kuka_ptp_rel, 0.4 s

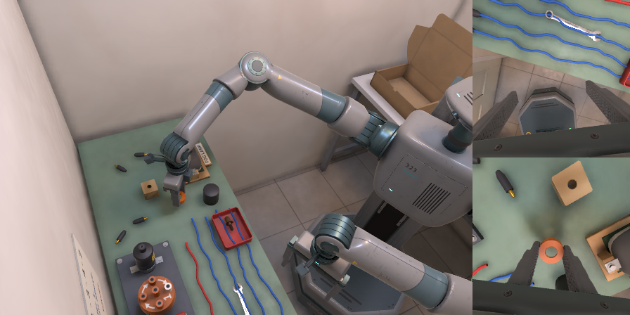R joints -47 122 24 79 118 -69 -113, 593 -608 49, 0 0 -100, -89 -45 0, 43. L joints 104 0 -87 77 103 -96 78, 589 -118 164, 0 0 -100, 0 -100 0, 128. Torso joints 557. Base. Camera 1034 -97 1096, -53 -36 -77, -64 76 9

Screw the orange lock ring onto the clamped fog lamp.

R: PTP_REL {A1 14.10, A2 -6.54, A3 -1.82, A4 1.36, A5 -5.14, A6 -11.95, A7 -15.88}
R: GRIP(32.8)
L: PTP_REL {A1 -0.04, A2 0.01, A3 -0.02, A4 -0.10, A5 -0.01, A6 0.00, A7 -0.11}
